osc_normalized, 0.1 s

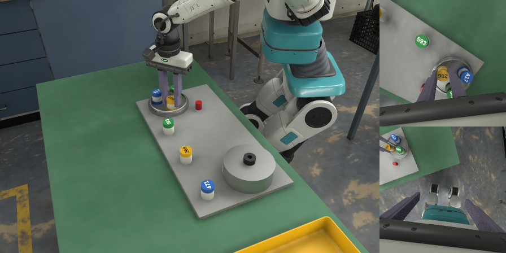R 281 45 325, 0 0 -100, 0 -100 0, 128. L 444 380 53, 0 0 -100, 93 -37 0, 31. Camera 316 1243 664, 7 -77 -63, -100 -7 -2

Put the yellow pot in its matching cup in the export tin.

[0.000, 0.000, 0.000, 0.000, 0.000, 0.000, -1.00, 0.000, 0.000, 0.000, 0.000, 0.000, 0.000, 0.33]
